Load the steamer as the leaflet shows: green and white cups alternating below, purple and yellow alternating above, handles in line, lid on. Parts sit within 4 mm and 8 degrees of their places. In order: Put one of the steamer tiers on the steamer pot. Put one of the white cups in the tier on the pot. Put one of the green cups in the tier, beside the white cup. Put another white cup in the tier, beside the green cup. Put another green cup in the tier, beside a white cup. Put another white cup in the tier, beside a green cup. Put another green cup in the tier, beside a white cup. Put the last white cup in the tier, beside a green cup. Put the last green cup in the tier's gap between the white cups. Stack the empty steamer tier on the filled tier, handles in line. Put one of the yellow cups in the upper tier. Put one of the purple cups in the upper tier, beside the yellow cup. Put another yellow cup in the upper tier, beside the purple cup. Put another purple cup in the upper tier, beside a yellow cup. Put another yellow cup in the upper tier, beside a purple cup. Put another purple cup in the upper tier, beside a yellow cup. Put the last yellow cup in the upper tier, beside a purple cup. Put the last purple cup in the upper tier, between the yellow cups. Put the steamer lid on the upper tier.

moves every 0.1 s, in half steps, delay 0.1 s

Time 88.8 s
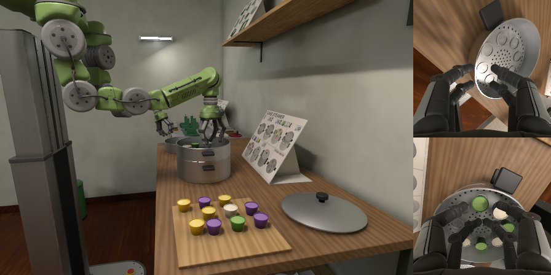C512 R506548493500600500417500445050t518467647i518533646m482508647r482492647e437505462 L434570635539591485585458468029t518523646i518477646m482477646r482523647e385523572

R514488396499484501500
R513510394499484501500
R514526396499482501500
R514534399500482500500
R513542400500482500500
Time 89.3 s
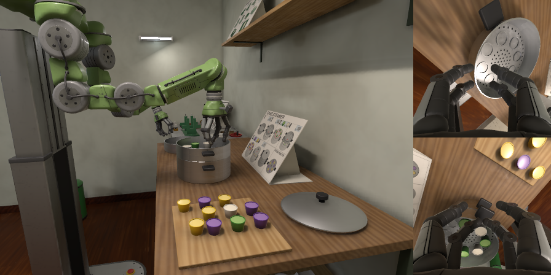C512 R510547465500600500427500432050t518467647i518533646m482508647r482492647e436504449 L434570635539591485585458468029t518523646i518477646m482477646r482523647e385523572

R511544401499484499500
R511546404499484499500
R512546406499482499500
R512548406499482499500
R512550406500484500500
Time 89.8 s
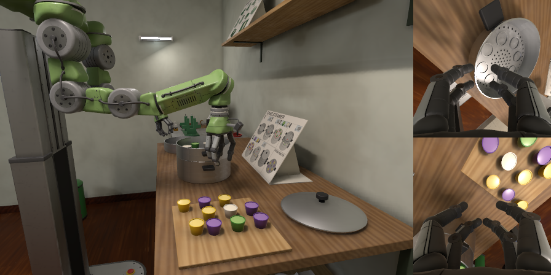C512 R513559440500600500439500421050t518467647i518533646m482508647r482492647e437508440 L434570635539591485585458468029t518523646i518477646m482477646r482523647e385523572

R510552408500486500500
R511552413499488499500
R508546429
R506538451
R504526472
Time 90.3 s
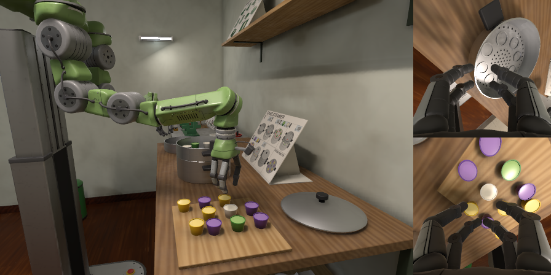C512 R516572419499600500447500415050t518467647i518533646m482508647r482492647e441511432 L434570635539591485585458468029t518523646i518477646m482477646r482523647e385523572

R500516486
R499506496
hold
hold
hold
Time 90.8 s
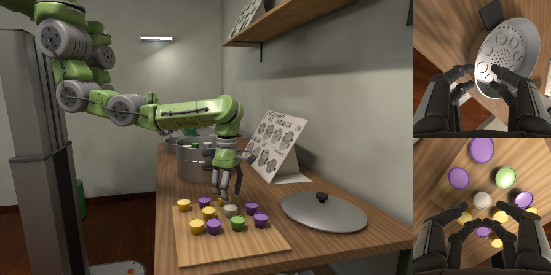C512 R517575416500600500447500415050t518467647i518533646m482508647r482492647e441512432 L434570635539591485585458468029t518523646i518477646m482477646r482523647e385523572

hold
hold
hold
R497500500
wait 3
R497518497e501496499
R497538497e501504499
R497546497
